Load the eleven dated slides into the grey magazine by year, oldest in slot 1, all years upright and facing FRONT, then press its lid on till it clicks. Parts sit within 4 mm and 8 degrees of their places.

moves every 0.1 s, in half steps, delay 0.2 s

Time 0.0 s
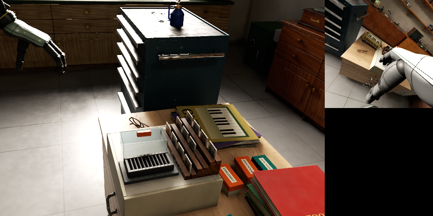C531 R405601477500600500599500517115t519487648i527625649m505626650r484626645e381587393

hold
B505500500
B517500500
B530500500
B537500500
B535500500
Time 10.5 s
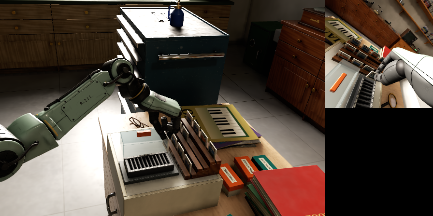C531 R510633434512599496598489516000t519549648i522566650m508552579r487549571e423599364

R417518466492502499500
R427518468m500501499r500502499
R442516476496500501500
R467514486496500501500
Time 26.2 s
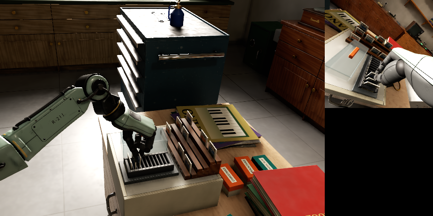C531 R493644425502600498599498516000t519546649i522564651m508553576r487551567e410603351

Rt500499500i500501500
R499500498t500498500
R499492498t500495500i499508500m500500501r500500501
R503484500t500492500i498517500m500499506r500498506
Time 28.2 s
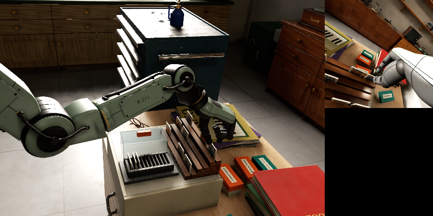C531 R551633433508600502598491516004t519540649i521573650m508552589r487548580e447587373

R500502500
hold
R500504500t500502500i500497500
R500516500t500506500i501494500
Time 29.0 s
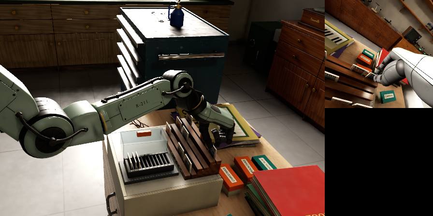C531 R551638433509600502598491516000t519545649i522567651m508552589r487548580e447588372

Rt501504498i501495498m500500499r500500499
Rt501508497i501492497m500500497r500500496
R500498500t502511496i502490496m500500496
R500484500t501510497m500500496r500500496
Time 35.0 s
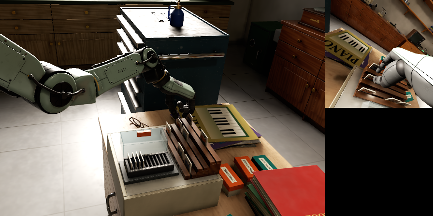C531 R526639476509600502598491516004t519540649i521573650m508552590r487548579e442577396

R500516500t500504500i500496500
R499530498t500506500i500494500
R499526498i501494500
R500512500t500505500i501494500
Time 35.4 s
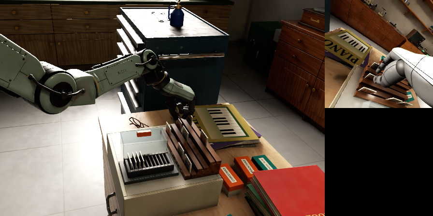C531 R526641476509600502598491516001t519542649i521571651m508552590r487548579e442577396

Rt500505500i501494500
Rt500502499i500496499
Rt501504498i501494498m500500499r500500499
R500498500t501509497i501493497m500500496r500500497
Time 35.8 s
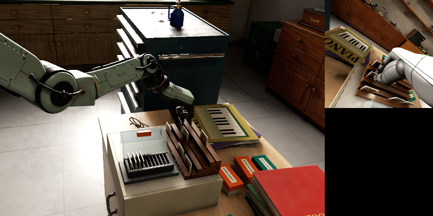C531 R526644476509600502598491516000t519547649i522565651m508552590r487548579e442577396

R500484500t502514495i501494497r500500496
R497470497m500500496
R486462478497500500500t502512496m500500496r500500497
R475462459494500500500m500500496r500500497
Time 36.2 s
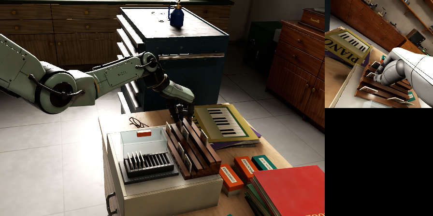C531 R526641476509600503598491516000t519545649i523561650m508552586r487548576e442577396

R464470441493500501500
R458476428493502501500i501495498m500500496r500501497
R455484420491502502500
R452492420491500502500m500500496r500501497
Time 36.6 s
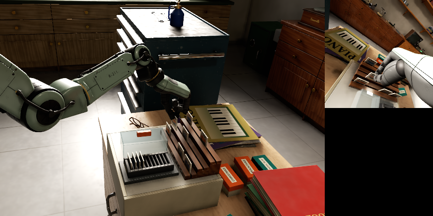C531 R520634466509600499598491516000t519544649i523561650m508552582r487548573e437584389

R452502420491500502500
R452510417491502502500m500501498r500501497
R452516417490502504500
R453522419489502502500
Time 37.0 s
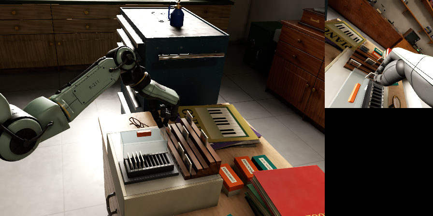C531 R510632448509599494598493516000t519545649i523561650m508552577r487550570e428594375

R458526428i501496498m500501499r499501499
R466526442493500501500
R480520465
R492514488
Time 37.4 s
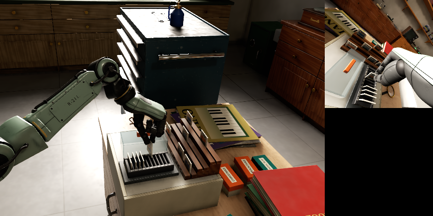C531 R500637431508599488599494516000t519545649i523561650m508554576r486551567e418600362

hold
R500502500
hold
hold
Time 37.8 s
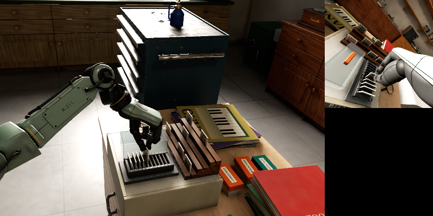C531 R498639428507599487599495516000t519545649i523561650m508554576r486551567e415601358

R503506503498502504500
R505514506498504507500
R502514506501504504500
R500510500504502502500
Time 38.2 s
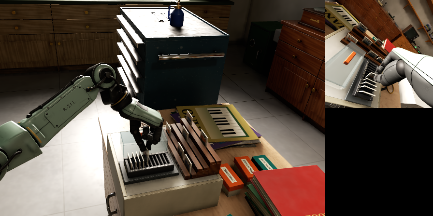C531 R499640428505599486599497515000t519545649i523561650m508554576r486551567e416601359

R501510492511500504500
R502510487518502506500
R503506492514502504500
R502502496506500500500
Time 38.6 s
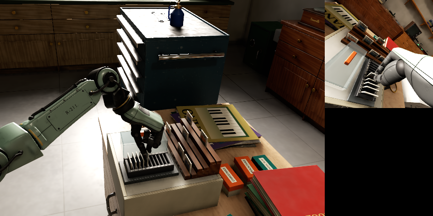C531 R499643428502600492599499513000t519545649i523561650m508554576r486551567e416601359

Rt503513496i500496498
hold
Rt502511497i500497499
R502502499501500502500t501505499i501499500
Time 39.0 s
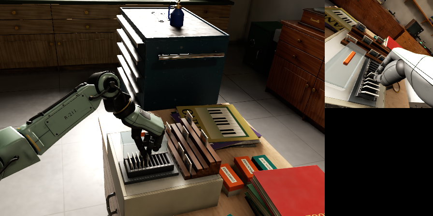C531 R499644427501600496599499513000t520545649i523561650m508554576r486551567e415602356

R502504496504500502500t500499500i501500500
R502504496504500502500i500501500
R500504497t500499500
R500502500t500499500i499502501
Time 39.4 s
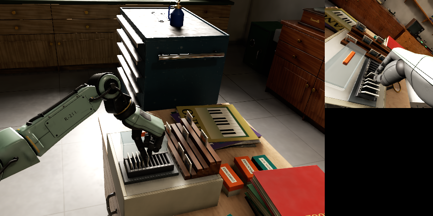C531 R499644427500600498599500513000t519543649i523562650m508554576r486551567e415602355

R500500500t500498500i499504501
R499492498t500494499i499509501m500499503r500499502
R500484500t500490500i498517501m500498508r500499506
R518484500502500499500t500490499i499509499m500498509r501499506
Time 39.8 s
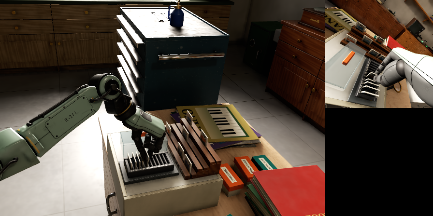C531 R499644427500600498599500513000t520542649i522564651m508554576r486551567e415602355

R545486500502498496500t500497500i499503499m500500505r501499507
R568492499502498493500t500502500i500497499m500501504r500499506
R581500499502498493500t500505500m500500503r500499505
R587504499502498493500t500505500m500500503r500499503
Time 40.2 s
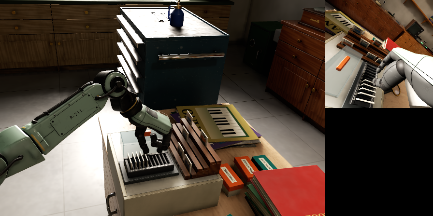C531 R506641427502600499599498514011t519533648i521574650m508552585r487549575e417601357

R588506500503498492500t500504500m500500503
R577508500503498492500r500500501
R562508499503498495500
R538506498502498496500
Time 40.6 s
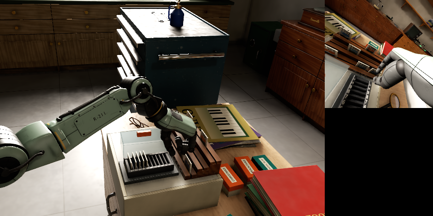C531 R525642427507600501599493515004t520539648i521573650m508552589r487548579e426599361

R514506498
R500506500
hold
hold
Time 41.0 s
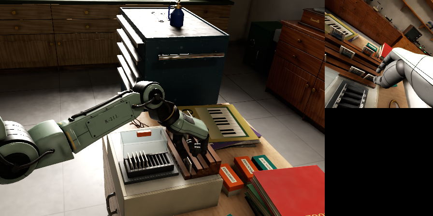C531 R532644427508600502598491516004t520540648i521573650m508553589r487549580e431597363

hold
R500516500t500501500i500499500
R500530500t500504500i501496500
R499524498t500504500i501495500
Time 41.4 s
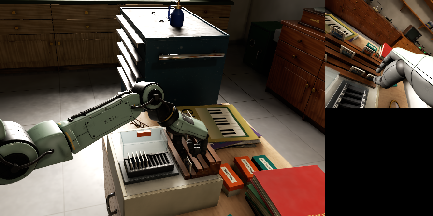C531 R532644427509600502598491516004t520540648i521572650m508553589r487549580e431597363

R500512500t500504500i501495500
Rt500504500i500495500
Rt500504500i500495500
Rt499504500i500495500
